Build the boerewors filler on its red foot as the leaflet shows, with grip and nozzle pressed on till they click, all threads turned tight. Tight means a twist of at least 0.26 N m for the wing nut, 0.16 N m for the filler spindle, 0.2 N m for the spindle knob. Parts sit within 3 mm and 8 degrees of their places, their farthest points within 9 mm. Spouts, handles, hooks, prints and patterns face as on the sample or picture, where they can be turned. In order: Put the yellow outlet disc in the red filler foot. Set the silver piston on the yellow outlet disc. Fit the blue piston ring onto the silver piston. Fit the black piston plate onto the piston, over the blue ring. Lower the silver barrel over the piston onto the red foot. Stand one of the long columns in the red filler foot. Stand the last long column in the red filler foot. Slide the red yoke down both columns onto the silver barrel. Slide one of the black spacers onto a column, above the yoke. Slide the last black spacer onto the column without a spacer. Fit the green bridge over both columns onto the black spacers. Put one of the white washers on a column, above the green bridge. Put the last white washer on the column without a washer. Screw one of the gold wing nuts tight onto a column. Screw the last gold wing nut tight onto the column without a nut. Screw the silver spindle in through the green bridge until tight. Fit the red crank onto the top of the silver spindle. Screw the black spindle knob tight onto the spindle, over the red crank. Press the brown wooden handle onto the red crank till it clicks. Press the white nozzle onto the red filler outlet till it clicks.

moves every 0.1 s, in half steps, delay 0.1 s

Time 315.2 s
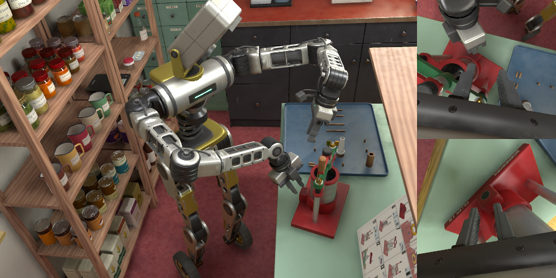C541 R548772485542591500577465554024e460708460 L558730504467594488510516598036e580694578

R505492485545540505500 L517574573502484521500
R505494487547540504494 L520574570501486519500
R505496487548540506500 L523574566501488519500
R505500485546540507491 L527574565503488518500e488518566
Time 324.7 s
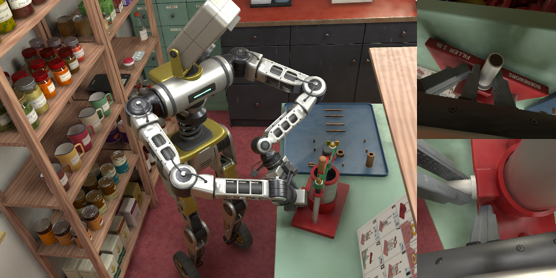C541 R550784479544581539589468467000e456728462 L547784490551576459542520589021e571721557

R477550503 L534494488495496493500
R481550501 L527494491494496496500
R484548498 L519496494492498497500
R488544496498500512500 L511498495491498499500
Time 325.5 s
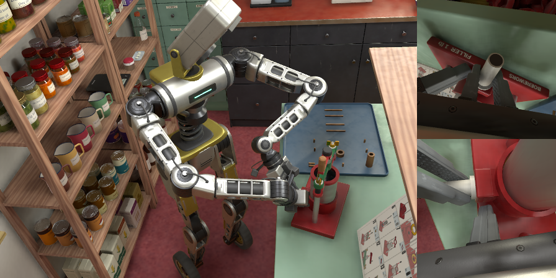C541 R550784479542582540589471466000e456727462 L547784489549575456542524588021e572722559

hold
hold
L496502502
L494502502
hold
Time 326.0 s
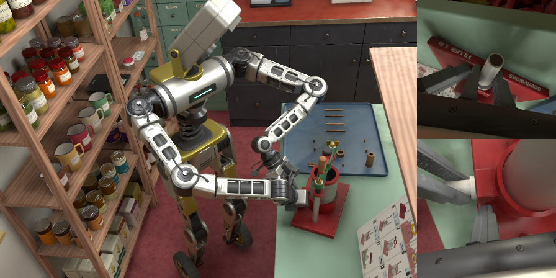C541 R550784479541582540590471466000e457727463 L547784489550575456542524588021e572722559

hold
L498500501500500500524
R495520498499500503500 L502500499
R497512499
R499500498500500500500 L500500500501500502503
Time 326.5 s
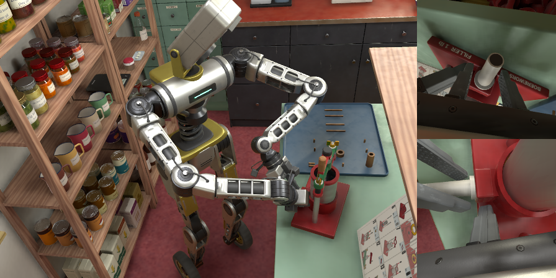C541 R550784479541582540590471466000e457727463 L547784489550574456542524588045e572722559

R495488493 L492492506
R489474489500500500510 L482480514500500500505
R479464485500500500507 L469466524
R469464478500500500514 L460458529500500500505
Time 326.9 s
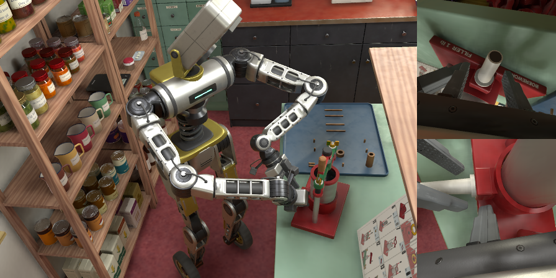C541 R549782477541582540590471466000e455726461 L545781491550575456542524588053e572721559

R456470473 L457454533e497476482
R445478471500500500512 L459454532e492460471
R438484470 L468464526e489456468
R440486471500500500505 L477476518e492462475
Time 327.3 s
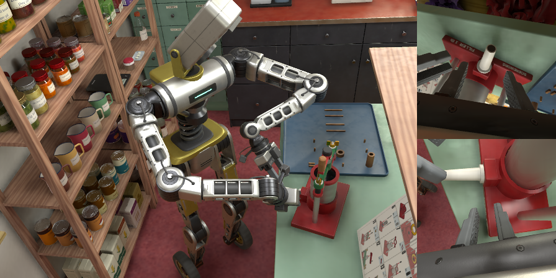C541 R540775472542582540589471466025e445722455 L536771498549575455542525588058e571716555

R453488476 L489488509e494478485
R467492483 L497496503502500499503
R484496492
hold
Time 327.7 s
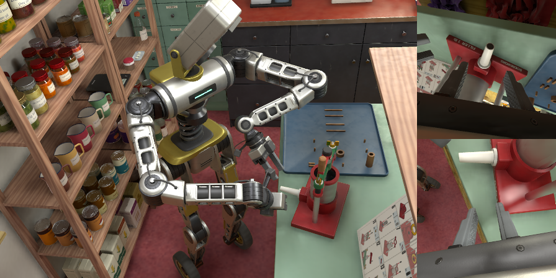C541 R529772467542582539589471466030e434721451 L533768501550575456542524588061e570710552

hold
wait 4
L498500501
hold
hold
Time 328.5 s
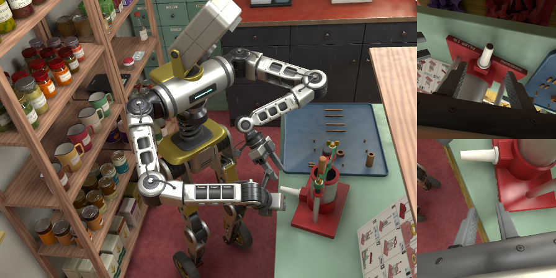C541 R528772466542582540589471466030e434721451 L533768500550575456542524588061e570710551

hold
hold
hold
hold
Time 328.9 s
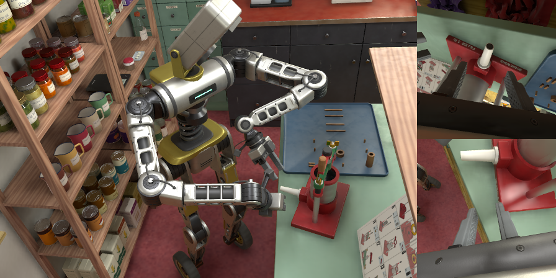C541 R528772466542582540589471466030e434721451 L533768501550575456542524588061e570710551

hold
hold
hold
hold
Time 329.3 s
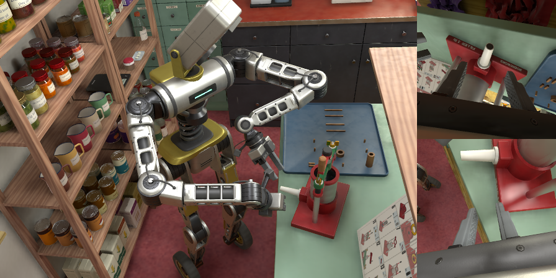C541 R528772466542582540589471466030e434721451 L533768501550575456542524588061e570710551

done
